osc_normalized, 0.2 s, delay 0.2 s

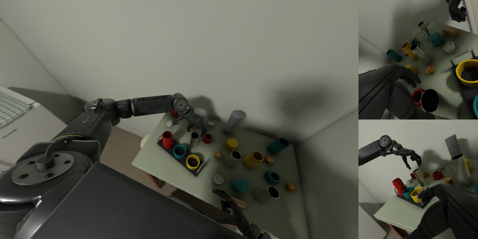R 198 -88 102, -17 92 -34, 98 18 0, 81, tips 13 -11 103, 20 89 104, 5 90 105, -8 34 55, -18 33 50. L 468 82 140, 0 0 -100, -7 100 0, 58, tips 13 -3 104, 20 -74 105, 5 -74 106, -8 -33 55, -18 -33 50. Base. Head 23 52. Camera 121 30 678, 57 24 -78, 39 -92 0

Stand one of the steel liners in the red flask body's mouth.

[0.000, 0.000, 0.000, 0.000, 0.000, 0.000, -1.00, 0.000, 0.000, 0.000, 0.000, 0.000, 0.000, 0.000, 0.000, 0.000, 0.000, 0.000, 0.000, 0.000, 0.000, 0.000, -0.011, 0.004, -0.091, 0.000, 0.000, 0.000, -0.29, 0.000, -0.027, 0.000, 0.000, 0.026, 0.000, 0.000, 0.026, 0.000, 0.000, 0.000, 0.000, 0.000, 0.000, 0.000, 0.000, 0.000, 0.000, 0.000, 0.000]
